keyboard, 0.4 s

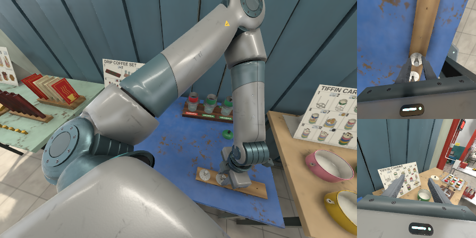R 614 195 134, 85 25 47, 48 0 -88, 80. L 193 564 149, 0 100 0, 8 0 -100, 35. Base. Head 44 49. Camera 599, 0 75 66, 100 0 0

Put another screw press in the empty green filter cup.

L> f4 x35
